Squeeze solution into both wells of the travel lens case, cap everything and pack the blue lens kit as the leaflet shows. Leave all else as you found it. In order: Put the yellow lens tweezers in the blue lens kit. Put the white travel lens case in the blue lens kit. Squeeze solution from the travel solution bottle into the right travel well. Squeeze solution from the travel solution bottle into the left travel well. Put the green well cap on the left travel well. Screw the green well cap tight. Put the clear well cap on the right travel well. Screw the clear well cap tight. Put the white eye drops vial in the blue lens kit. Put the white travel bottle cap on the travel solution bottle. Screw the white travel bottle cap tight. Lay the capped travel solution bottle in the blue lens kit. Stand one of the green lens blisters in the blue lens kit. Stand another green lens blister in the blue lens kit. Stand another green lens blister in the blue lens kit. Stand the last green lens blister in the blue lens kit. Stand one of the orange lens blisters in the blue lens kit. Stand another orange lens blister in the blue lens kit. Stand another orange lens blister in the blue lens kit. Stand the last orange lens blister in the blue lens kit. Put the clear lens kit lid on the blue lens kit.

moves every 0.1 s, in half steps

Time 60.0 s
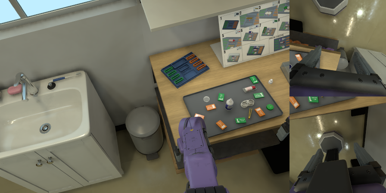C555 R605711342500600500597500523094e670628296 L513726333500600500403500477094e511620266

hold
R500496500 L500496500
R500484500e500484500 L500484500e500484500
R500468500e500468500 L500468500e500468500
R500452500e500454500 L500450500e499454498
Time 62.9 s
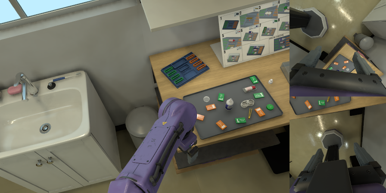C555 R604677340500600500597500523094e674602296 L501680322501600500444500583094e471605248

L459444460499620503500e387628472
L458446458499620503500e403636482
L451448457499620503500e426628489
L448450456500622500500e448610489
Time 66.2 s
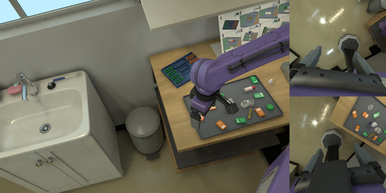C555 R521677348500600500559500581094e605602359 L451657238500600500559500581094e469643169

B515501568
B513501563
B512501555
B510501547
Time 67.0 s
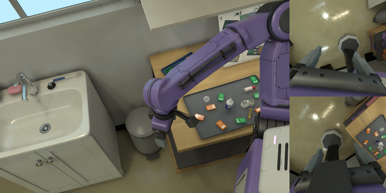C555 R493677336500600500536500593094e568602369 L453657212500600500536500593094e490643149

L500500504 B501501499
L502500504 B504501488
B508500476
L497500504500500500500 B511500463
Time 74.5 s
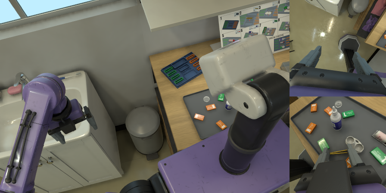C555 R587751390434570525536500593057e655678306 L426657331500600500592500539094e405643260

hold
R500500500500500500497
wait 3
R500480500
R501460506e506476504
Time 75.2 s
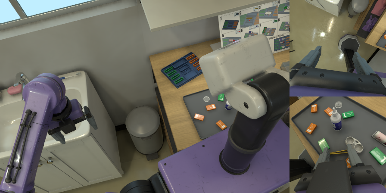C555 R587749390434570525536500593054e655678306 L426657331500600500592500539094e405643260

R500444538499504498500
R497440572499510498500
R483450603498516496500
R467466620498520496500
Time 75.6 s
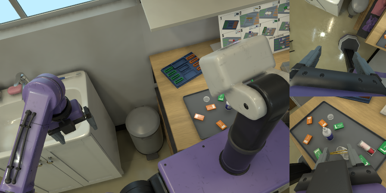C555 R585740403437572529542500591054e658673315 L426657331500600500592500539094e405643260

R444480620498524496500
R426490615498526496500
R412492608499528498500
R408494604501528497500
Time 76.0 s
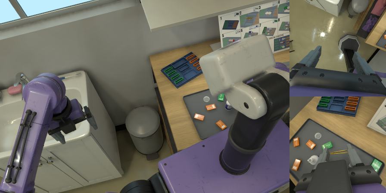C555 R572738424443574537556501583054e658668343 L426657331500600500592500539094e405643260

R408494604502528499500
R408494604502528499500
R407494602503526501500
R403494598503526501500
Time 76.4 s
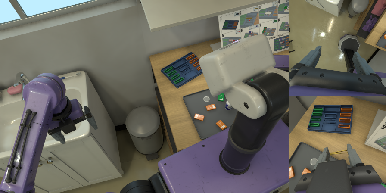C555 R556737443450574546568501573054e645660370 L426657331500600500592500539094e405643260

R396494588504526500500
R389496578504526500500
R383502571505526502500
R384510564504526503500
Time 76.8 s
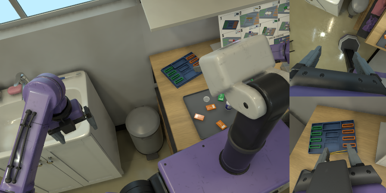C555 R538737455457573554578500563054e626658388 L426657331500600500592500539094e405643260

R398524551504522503500
R421536538504518503500
R453540522
R479534512
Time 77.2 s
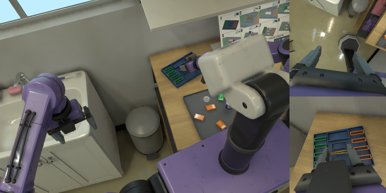C555 R522743463462571559585500553054e608663396 L426658331500600500592500539094e405643260

R497522504
R503512501
hold
hold
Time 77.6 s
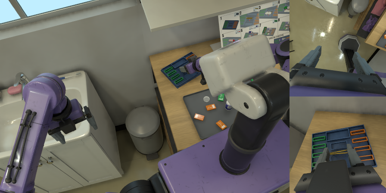C555 R522745464462571560585500553054e606665396 L426657331500600500592500539094e405643260

hold
R503502501500502500500
R504502505
R503506507501502502500
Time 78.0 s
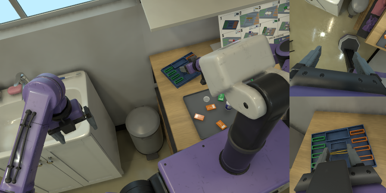C555 R522745464463571560585500552054e606665396 L426657331500600500592500539094e405643260

R503508505
R502512504
R501514502
R500518500
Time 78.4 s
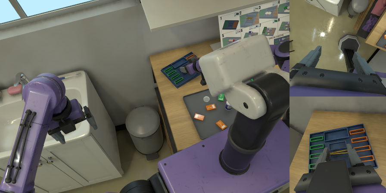C555 R522748465463570560585501552054e606666396 L426658331500600500592500539094e405643260

R500518500
R500514500
R500508500
hold
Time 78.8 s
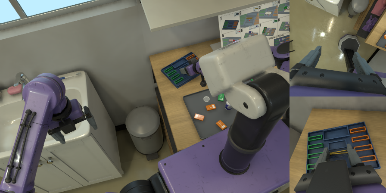C555 R522750465463570560585500552054e605668396 L426658331500600500592500539094e405643260

hold
R500500500
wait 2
R500500500498500501505
hold
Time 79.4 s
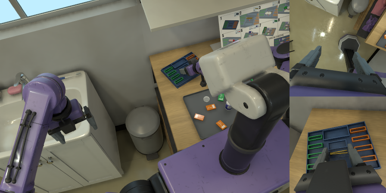C555 R522750465462571560585501552059e605668396 L426658331500600500592500539094e405643260

hold
hold
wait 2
R502478499
R507454497501500497503
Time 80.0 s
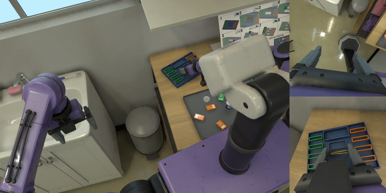C555 R522748465462571560585501552059e605667396 L426658331500600500592500539094e405643260

R537432485500492482500
R571430468498480463492e556428482
R603446442492468446500e569428474
R619470421489460434490
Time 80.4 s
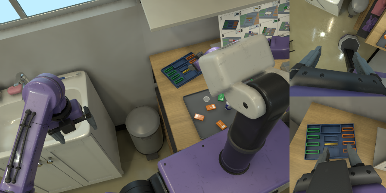C555 R535737458472579555576483563052e614656393 L426658331500600500592500539094e405643260

R625488405485456432500
R626496398482452431500
R624498394476450432500e565480456
R624498394473448433495
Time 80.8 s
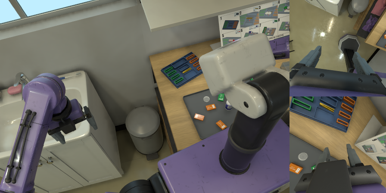C555 R555735443491590543548466581052e627649386 L426658331500600500592500539094e405643260

R626498393469446435500
R626496393466446439500
R624496392463446440500e556516451
R619500392460446444496
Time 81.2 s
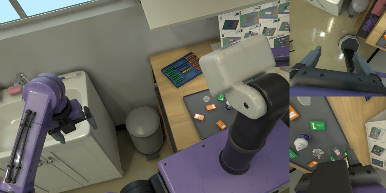C555 R580734421518596524500476597043e639650376 L426657331500600500592500539094e405643260

R602512394459452451500
R582524403463458460500
R553532430474472473500
R528532460486486485500
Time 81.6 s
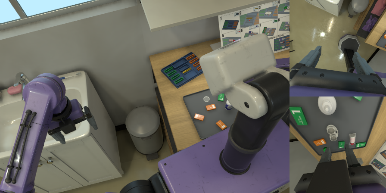C555 R593739406534593511474498597043e646655369 L426657331500600500592500539094e405643260

R510524484494496492500
hold
hold
hold
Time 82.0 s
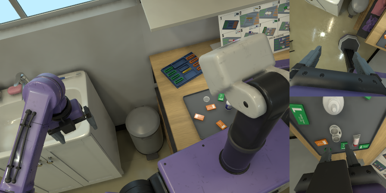C555 R594741405536593510473500596043e644654371 L426658331500600500592500539094e405643260

R502500499
R502502499
R502514499
R504528498
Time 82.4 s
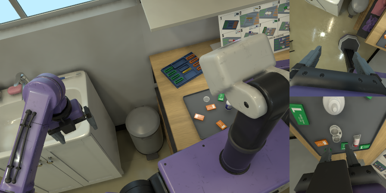C555 R594742404536593510474500596043e644654371 L426657331500600500592500539094e405643260

R505540497500502500500
R505546497
R502542499
R500532500
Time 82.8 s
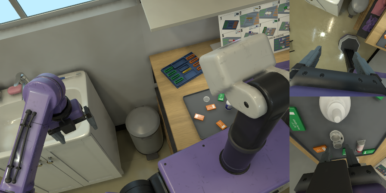C555 R595750404537593510474500597043e642654374 L426657331500600500592500539094e405643260

R500518500
hold
hold
hold
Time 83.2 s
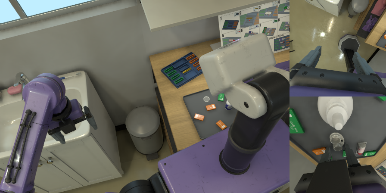C555 R595751404536593510474500597043e641654375 L426657331500600500592500539094e405643260

R500500500500500500497
hold
R500500500500500500497
hold
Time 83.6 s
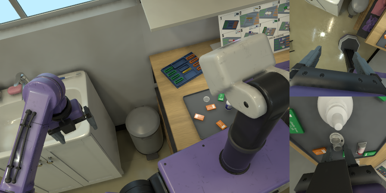C555 R595751404536593510474500597037e641654375 L426658331500600500592500539094e405643260

R500498500500500500497
hold
R500500500500500500497
hold
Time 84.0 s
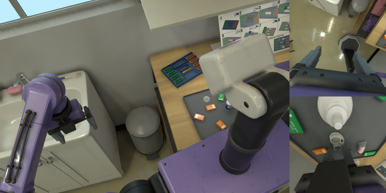C555 R595751404536593510474500597031e641654375 L426658331500600500592500539094e405643260

R500500500500500500497
hold
R500500500500500500497
hold
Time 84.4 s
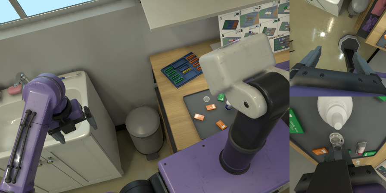C555 R595751404536593510474500597025e641654375 L426657331500600500592500539094e405643260

R500500500500500500497
hold
R500500500500500500497
R500500500500500500497
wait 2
R500480500e516510483
R495458504500500500497e517504481
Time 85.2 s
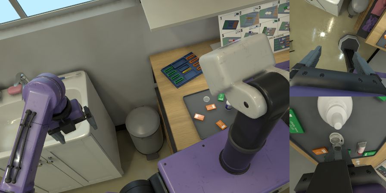C555 R595751404536593510474500597024e641654375 L426658331500600500592500539094e405643260

R470438521500496500500
R439432540500492500500
R409446559500488500500
R388466571498486501500
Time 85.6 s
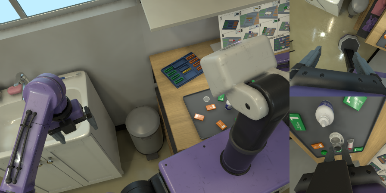C555 R586740410536593511470500596024e636649379 L426657331500600500592500539094e405643260

R381484579498486501500e377464577
R381492586498486501500e381486566
R386494590501484502500e388504553
R389496593501484502500
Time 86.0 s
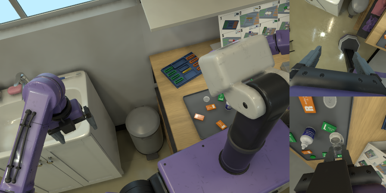C555 R565737425535593513462501593024e613644392 L426657331500600500592500539094e405643260

R390496595501484502500
R389496597501484502500
R393498600503484501500e391536519
R402506600503484501500e391550512
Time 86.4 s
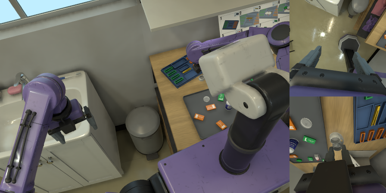C555 R545736443534593516453501588024e592648397 L426658331500600500592500539094e405643260

R422522593503486501500e401560505
R445538580503490501500e413566499
R470542552503494501500
R489540528503496501500
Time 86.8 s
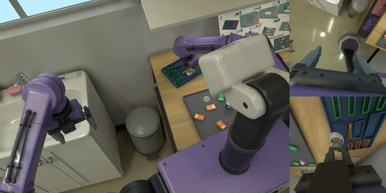C555 R533742457533593518448501585024e576659398 L426658331500600500592500539094e405643260

R499524512
R504512503
hold
hold
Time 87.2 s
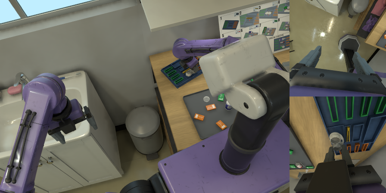C555 R533745458532593520447500585024e574661398 L426657331500600500592500539094e405643260

hold
R501504502501502502500
R503510501501504502500
R502516499501504502500
